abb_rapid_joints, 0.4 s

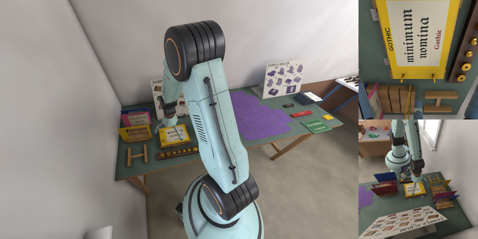R joints 16 26 120 3 28 -138, 394 -114 89, 0 0 -100, -51 86 0, 142, tips 0 -98 135, 85 49 136, -85 49 136. Torso joints 302. Base. Head -43 50. Camera 27 157 731, 47 -45 -76, -69 -73 0
MoveAbsJ [15.6,26.0,120.3,2.9,27.9,-138.5], vmax, fine, tool0;
g_MoveTo 142.1;
Set_thumb [0.0,-98.4,135.5];
Set_index [85.1,49.0,135.8];
Set_middle [-85.2,48.9,136.0];
Set_torso [301.9];
Set_base [0.0,0.0,0.0];
Set_head [-43.4,49.6];

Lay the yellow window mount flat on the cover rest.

MoveAbsJ [10.2,17.6,120.8,0.7,36.8,-113.6], vmax, fine, tool0;
Set_thumb [0.0,-80.6,147.1];
Set_index [66.8,38.4,146.7];
Set_middle [-67.6,38.8,146.9];
Set_head [-43.3,49.5];
